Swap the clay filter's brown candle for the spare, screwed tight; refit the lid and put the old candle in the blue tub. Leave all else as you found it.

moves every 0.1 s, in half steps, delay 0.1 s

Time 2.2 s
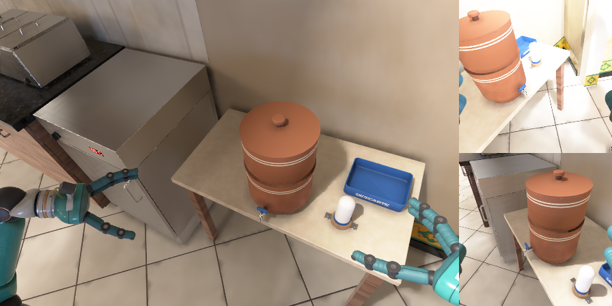C548 R555621304448531580583498555126t500425646i512574647m488574647e610672242 L425626333591538516509519402126t500575645i512426647m488426647e339660287

hold
R500496500 L500496500
R499488499e502486490 L500488500e504496507
R499478499e500476483 L500478497e504490510
R500470497e499466482 L500470497e504480507
R500462497e500458483 L499462499e504468507
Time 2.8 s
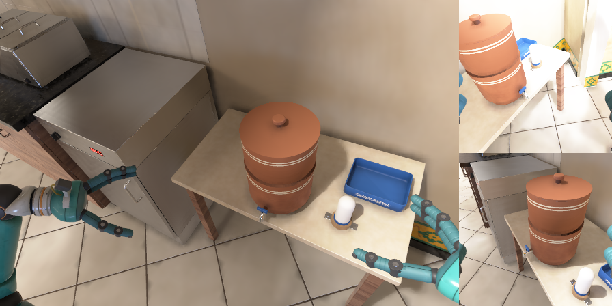C548 R555617303448531580583498555126t500425646i512574647m488574647e611669240 L425622333591538516509519402126t500575645i512426647m488426647e339659288

R500452500e502450484 L500454500e505462509
R500444500501500499500e502440484 L500444500501500499500e505454509
R500454500e500452486 L500452500e504458504
R500458500e500458489 L500458500e503460503
R500460500e499460490 L500460500e501462501
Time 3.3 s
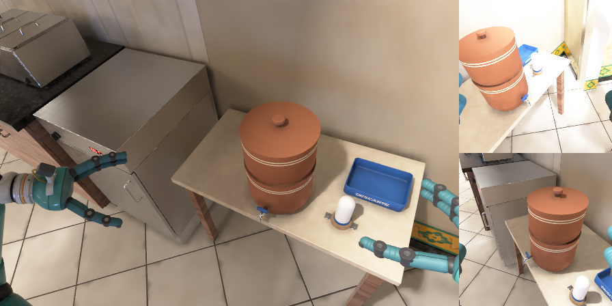C548 R554604303448530580583497555126t500425646i512574647m488574647e611655236 L425609333591537516509519402126t500575645i512426647m488426647e341648290

R500460500e499460490 L499460499e501462501
R499458499e499458490 L499458499e503460500
R500452497e499452490 L500454500e503456500
R501452499e497452489 L500452500501500501500e503454500
R500454500e497454489 L500454497e501456499
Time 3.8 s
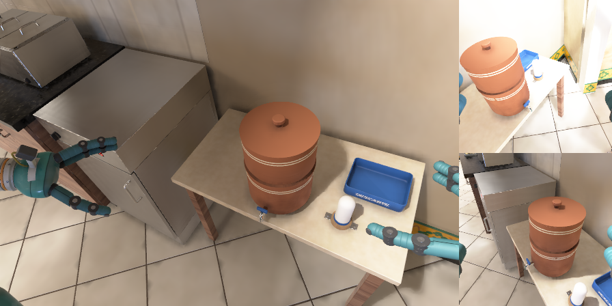C548 R554591303448530580583497555126t500425646i512574647m488574647e611642233 L424597332591537516509519402126t500575645i512426647m488426647e341637290

R499456499501500501500e497456489 L500456497e500458497
R499456499e499456487 L499456499e503460497
R500460497e497458489 L500460500501500499500e502462496
R500460497501500499500e496458487 L501462499e500462494
R499458499e496456484 L499460499e502460496
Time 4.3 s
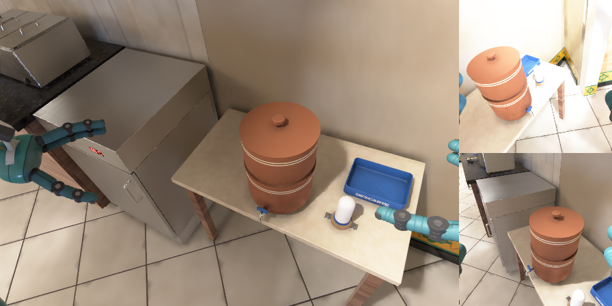C548 R554579302448529580583497555126t500425646i512574647m488574647e610629230 L424585332591537516509520403126t500575645i512426647m488426647e342625290

R499460499e496454484 L499458499e503458494
R500460500e495454483 L500460500e503458494
R500462500e495454480 L500462500e504460496
R501466501e495458480 L501466501e506464494
R501476504497500500500e493464479 L501476504499500501500e507470493
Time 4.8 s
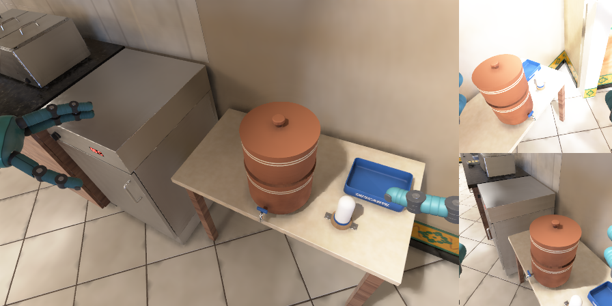C548 R554568302448529580583497555126t500425646i512574647m488574647e609616225 L424573332591537516509521403126t500575645i512426647m488426647e342613289

R501484504e492468477 L501484504e507476493
R501498507497500500500e495484483 L501498507497498500500e507492499
R503506509e499496496 L503508509496498501500e507504504
R501502504
hold
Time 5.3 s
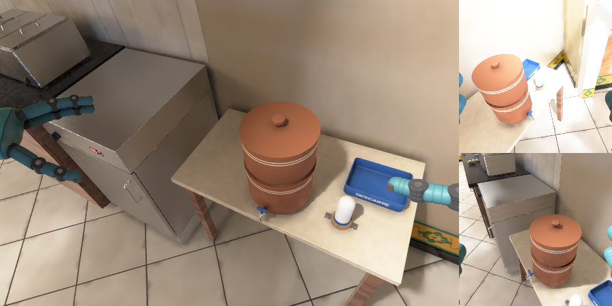C548 R555567304448531579583498555126t500425646i512574647m488574647e607610221 L425572333591538516509518402126t500575645i512426647m488426647e344610288

hold
R499496496500500500500
B502501500
B510503500
B522507500
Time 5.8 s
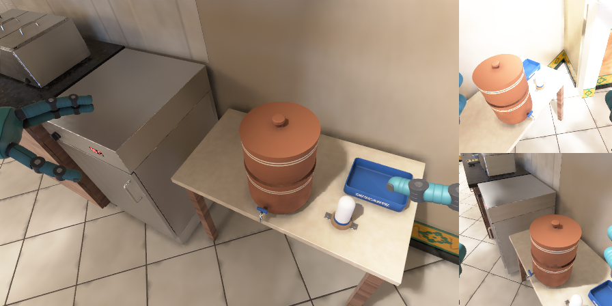C548 R555566304448531579583498555126t500425646i512574647m488574647e607610221 L425571333591538516510519402126t500575645i512426647m488426647e344609289

B534510500
B544513500
B552516500
B557518500
B559519500
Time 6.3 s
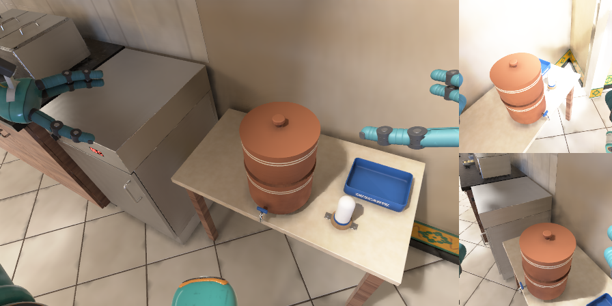C548 R553567328448531579583498555126t500425646i512574647m488574647e606610242 L423571357591538516510519402126t500575645i512426647m488426647e343609309

B559519501
B556517501
B551515500
B544513500
B535511500
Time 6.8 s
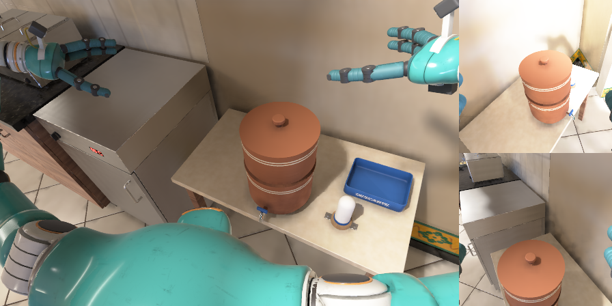C548 R551567361448531579583498556126t500425646i512574647m488574647e604610275 L421572390591538516510518402126t500575645i512426647m488426647e341609342

B524508500
B512504500
hold
hold
hold
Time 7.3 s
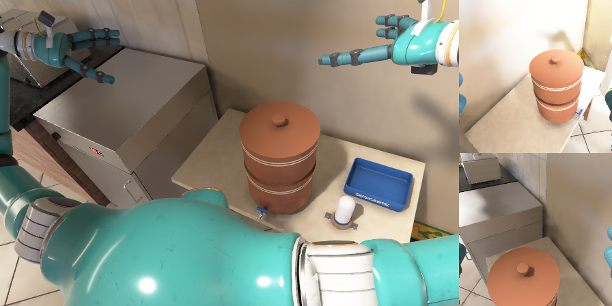C548 R550566370448531579583498556126t500425646i512574647m488574647e603610287 L420571399591538516510518402126t500575645i512426647m488426647e340609354

hold
L498502504
hold
hold
hold
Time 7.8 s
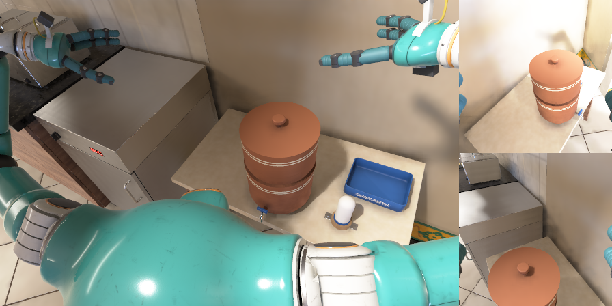C548 R550566369448531579583498556126t500425646i512574647m488574647e603610287 L420571399591538516510519402126t500575645i512426647m488426647e340609354

hold
R501502501t500501500i500499500m500499500 L501502501t500499500i500501500m500501500
R506514506497504500500t500509500i500491500m500491500 L515508505496498504500t500491500i500509500m500509500
R510526510493510501500t500512500i500488500m500488500 L532518511493496507500t500488500i500512500m500512500
R515540516489514500500t500511499i500489499m500489499 L551526515488492511500t500489500i500511500m500511500
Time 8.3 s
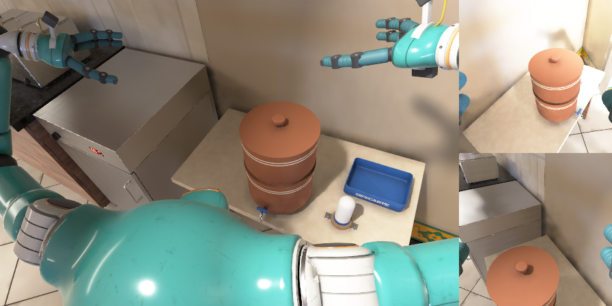C548 R551569370449532580584499554120t500431646i512568647m488568647e603610286 L423573400590540516510517402120t500569646i512432647m488432647e340609354

R523554522486520500500t500508499i500490499m500490499 L566534517486490514500t500492500i500511500m500511500
R528566526483524500500t500506500i500489500m500489500 L579542516484488515500t500494500i500511500m500511500
R530576529482528501500t500506500i500488500m500488500 L590546514484484515500t500494500i500511500m500511500
R532580531482530501500t500506500i500488500m500488500 L596548511485482517500t500494500i500511500m500511500
R535580531482530501500t500507500i500488500m500488500 L597548507487482515500t500493500i500509500m500509500
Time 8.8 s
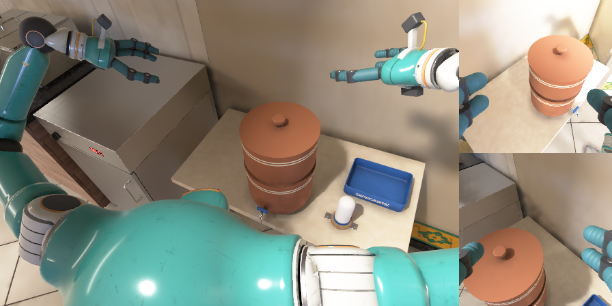C548 R558586377467545583594506534089t500444646i512550647m488550647e603611281 L443584404581555519520504402090t500557646i512449647m488449647e346601361

R536578529483530502500t500508500i500495500m500495500 L598546501488482514500t500492500i500504500m500504500
R536580529484532501500t500509500i500495500m500495500 L598546495490482512500t500492500i500503500m500503500
R536580529484532501500t500509500i500496500m500496500 L598546490493482513500t500501500i500503500m500503500
R537578528484532501500t500509500i500496500m500496500 L598546487494480511500t500490500i500513499m500513499
R536574526486530500500t500505500i500493500m500493500 L597544483496480510500t500497500i500501500m500501500
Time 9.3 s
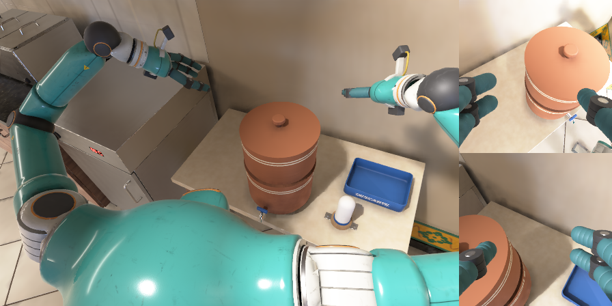C548 R569609386491558581599511503067t500456646i512540647m488540647e604610279 L470598404570567526536498407075t500549646i512457647m488457647e363597376

R533568523489528500500t500502500i500499500m500499500 L597544477496480510500t500496499
R529558519490524501500t500508499i500494499m500494499 L595544473497480508500
R522546515493518501500t500502500i500502500m500502500 L593542470500482506500
R515530510494512500500 L589540465500482503500
R510518507497508500500 L583538462500482503500
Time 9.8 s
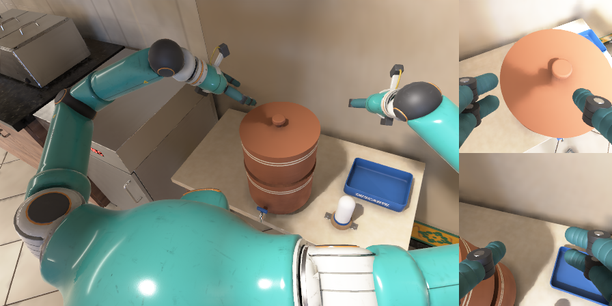C548 R577626391508566575598510480056t500463645i512536646m488536646e603612284 L496610398559573535553498415069t500544645i512458647m488458647e390595387

R504510504 L570532466500484503500
R500504500500502500500t500499500 L554526473501488501500
L536518480503492500500
L522510488
L510504493500498500500
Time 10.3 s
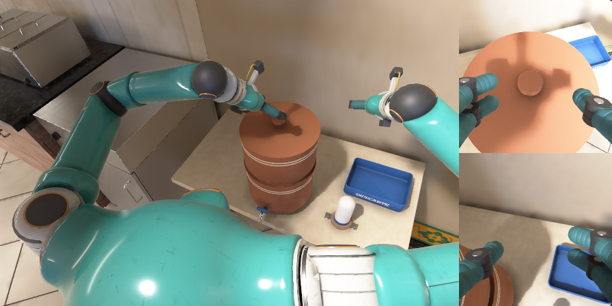C548 R578628392511567574597510477060t500461646i512538647m488538647e603613286 L511617391553574542562500422069t500544645i512458647m488458647e411595389

hold
hold
hold
L505516509t500495500i500505500m500505500
L511532517
L515544524t500495500i500505500m500505500
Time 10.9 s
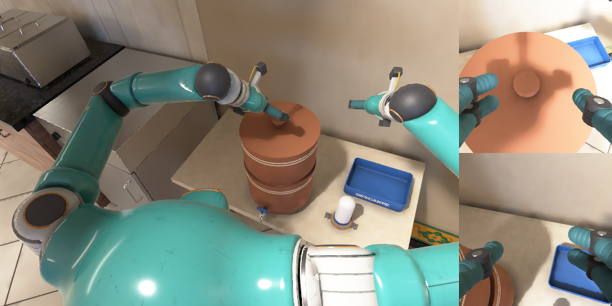C548 R578627392511567574597510477060t500461646i512538647m488538647e603613286 L513619391552574543563500422067t500543645i512458647m488458647e413596389

L518552530t500495500i500505500m500505500
L515554527
L509546519t500485497i500512498m500512498
L505534509t500495499i500505499m500505499
L504524504t500502501i500499500m500499500
